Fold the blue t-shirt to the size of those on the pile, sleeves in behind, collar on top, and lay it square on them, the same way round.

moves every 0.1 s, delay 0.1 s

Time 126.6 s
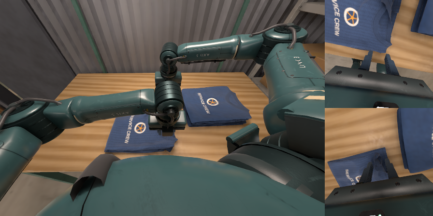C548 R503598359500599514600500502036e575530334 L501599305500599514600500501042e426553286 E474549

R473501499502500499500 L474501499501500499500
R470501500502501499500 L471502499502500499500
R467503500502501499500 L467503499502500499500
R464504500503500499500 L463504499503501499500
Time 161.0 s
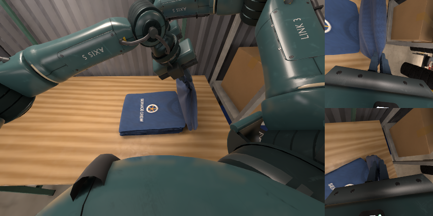C548 R514560385554579530584446489007e549506333 L518560332554578530584446489008e420535286 E474549

R474517498500499502500 L474517498500499503500
R473517498500499503500 L473517498
R473517498500499503500 L473518498499499503500
R474517498500499502500 L474518498499499503500
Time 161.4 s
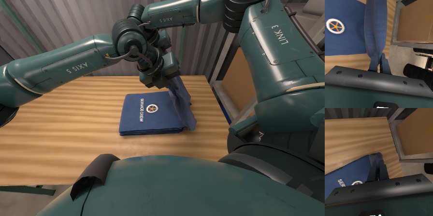C548 R503568384551581531586450491007e541510334 L507567331551580531585449491008e411538282 E474549

R476518498500499503500 L476517498500499503500
R477518499500499503500 L477518497500499503500
R478517499500499503500 L478518498499499503500
R478517499500499503500 L479517498499499503500
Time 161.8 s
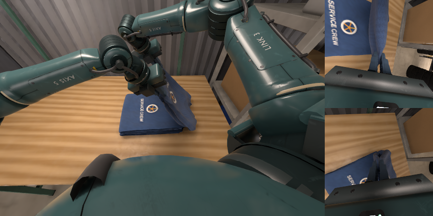C548 R493575383547582531588453492007e533515334 L497575330547583531588453492008e405541279 E474549

R480516498500499503500 L479516499500499503500
R481516498500499503500 L481516498500500503500
R483514499500499502500 L483514498500500503500
R484514499500499502500 L484514499499499502500
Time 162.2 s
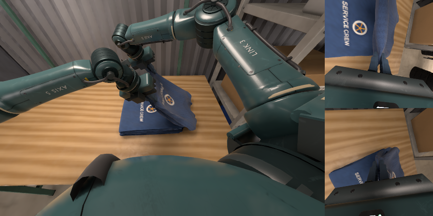C548 R485582382543584531590457493007e527519334 L489582330543584531590456493008e400544275 E474549

R486512499500499502500 L486513499500499502500
R487511499500499502500 L487512499500499502500
R489509499500499502500 L489509498
R491509499 L490508499499499502500
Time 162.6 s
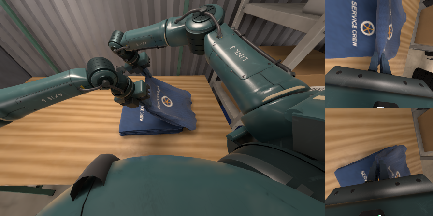C548 R479587382541586532591459494007e523523334 L483587329541586532591459494008e396545273 E474549

R495505500500500501500
L498502500500500501500
hold
hold
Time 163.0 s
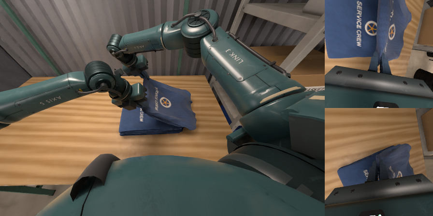C548 R477589382540586532591460494007e522524334 L481588329539586531592460495007e396546272 E474549

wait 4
L499500500
hold
hold
hold
R496504500 L496503500
R492508499500500501500 L492507499
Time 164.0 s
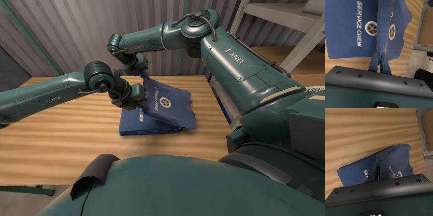C548 R477589382540586532591460494007e522524334 L481589329539586531592460495007e395546272 E474549

R488511499 L489511499500500501500
R486512499500499502500 L487513499500499502500
R485514499500499502500 L486515499500499502500
R484517499500499502500 L484516498500499502500
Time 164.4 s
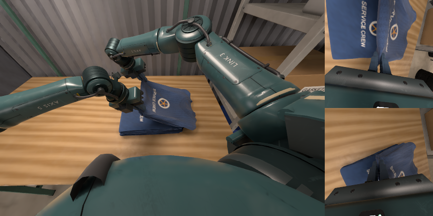C548 R472594381538587532592462495007e517528333 L476593329538587532592462495007e393548269 E474549

R483518499500499502500 L483518498500499502500
R483519499500499503500 L482518499500499503500
R483519499500499503500 L483520499499499503500
R484519499500499503500 L483519499499499503500
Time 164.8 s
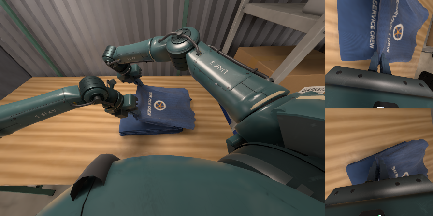C548 R465601381535588532593465496007e511534330 L470601328534588532594465497007e390551266 E474549

R484519498499499503500 L484519499500499503500
R485518499500499503500 L485518498500499503500
R487516499500499503500 L487517498
R489515499500499502500 L488514499500500502500
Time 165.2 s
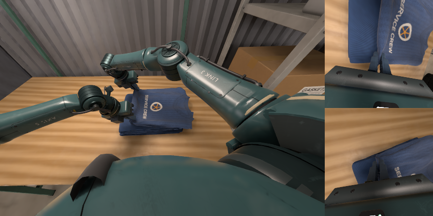C548 R459609380531590532595468497007e506540327 L463608328531590532595468498007e387554263 E474549

R490512500500499502500 L491512499500500503500
R492510500 L493510499
R496506500 L496506500
R498503500500500501500
